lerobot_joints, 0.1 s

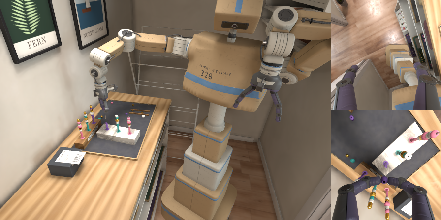R joints 104 49 -120 66 -76 16 40, 435 -487 177, 0 0 -100, 40 92 0, 11, tips 0 -18 130, 0 10 131. L joints 145 29 -112 107 -84 47 -109, 334 237 418, 0 0 -100, 0 -100 0, 126, tips 0 75 146, 0 -74 147. Torso joints 630. Base. Camera 1030 307 806, -70 -46 -54, -57 82 4
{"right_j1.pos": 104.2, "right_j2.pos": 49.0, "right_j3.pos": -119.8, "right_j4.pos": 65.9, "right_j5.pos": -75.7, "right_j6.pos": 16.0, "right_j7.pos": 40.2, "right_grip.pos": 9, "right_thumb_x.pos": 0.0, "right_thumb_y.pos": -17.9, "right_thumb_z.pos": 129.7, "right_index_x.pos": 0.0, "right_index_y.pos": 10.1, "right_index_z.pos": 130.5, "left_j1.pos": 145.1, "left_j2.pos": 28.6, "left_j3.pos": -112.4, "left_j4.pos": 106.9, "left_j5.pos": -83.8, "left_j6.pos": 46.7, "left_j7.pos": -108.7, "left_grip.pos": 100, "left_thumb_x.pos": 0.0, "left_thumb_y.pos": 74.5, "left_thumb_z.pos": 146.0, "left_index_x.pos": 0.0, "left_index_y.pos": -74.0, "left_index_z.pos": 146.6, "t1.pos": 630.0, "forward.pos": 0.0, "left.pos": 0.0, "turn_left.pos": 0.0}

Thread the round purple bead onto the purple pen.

{"right_j1.pos": 103.0, "right_j2.pos": 48.5, "right_j3.pos": -119.6, "right_j4.pos": 65.4, "right_j5.pos": -74.8, "right_j6.pos": 15.8, "right_j7.pos": 40.5, "right_grip.pos": 0, "right_thumb_x.pos": 0.0, "right_thumb_y.pos": -15.4, "right_thumb_z.pos": 128.6, "right_index_x.pos": 0.0, "right_index_y.pos": 6.2, "right_index_z.pos": 128.5, "left_j1.pos": 145.1, "left_j2.pos": 28.6, "left_j3.pos": -112.4, "left_j4.pos": 106.9, "left_j5.pos": -83.8, "left_j6.pos": 46.7, "left_j7.pos": -108.8, "left_grip.pos": 100, "left_thumb_x.pos": 0.0, "left_thumb_y.pos": 74.5, "left_thumb_z.pos": 146.0, "left_index_x.pos": 0.0, "left_index_y.pos": -74.0, "left_index_z.pos": 146.6, "t1.pos": 630.0, "forward.pos": -0.2, "left.pos": -0.2, "turn_left.pos": 0.0}
